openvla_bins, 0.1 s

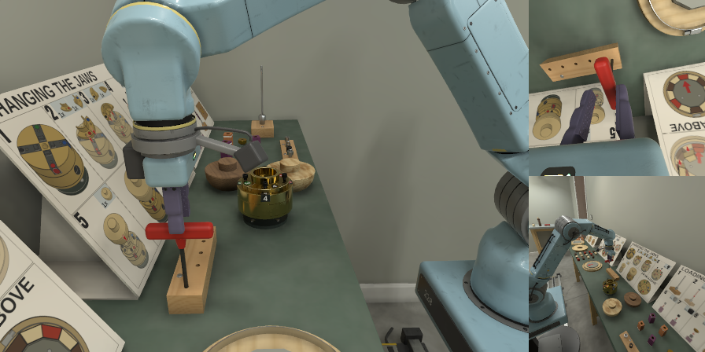R -100 51 426, 1 92 40, 2 40 -92, 29. Camera 350, -1 -92 -40

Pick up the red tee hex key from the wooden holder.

128 133 130 128 128 128 103
